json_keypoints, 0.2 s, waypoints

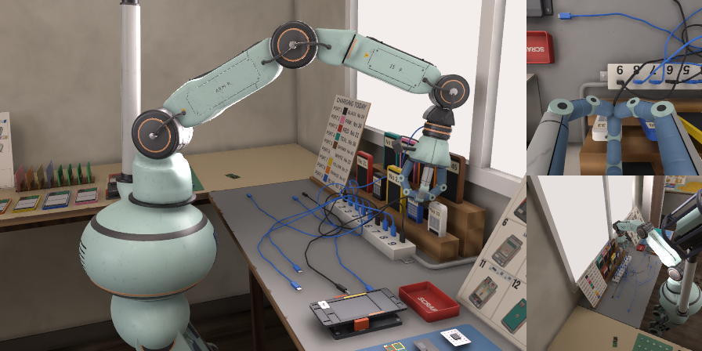R 483 -325 132, -26 2 -97, 56 82 -13, 2, tips 0 -10 133, 4 5 134, -9 5 130. Base. Camera -208 -1157 515, 34 89 -29, 93 -37 -4
{"arm": {"points": [513.8, -328.0, 247.9, 476.6, -334.4, 133.5, 488.8, -316.5, 130.6], "thumb": [0.0, -9.5, 132.6], "index": [4.3, 5.0, 133.7], "middle": [-9.3, 5.1, 129.8]}, "base": [0.0, 0.0, 0.000]}

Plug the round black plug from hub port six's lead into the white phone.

{"arm": {"points": [515.2, -328.3, 255.0, 488.5, -334.7, 137.7, 499.9, -318.3, 136.0], "thumb": [0.0, -5.6, 130.5], "index": [-1.6, -1.0, 128.5], "middle": [-8.4, 4.2, 129.6]}}
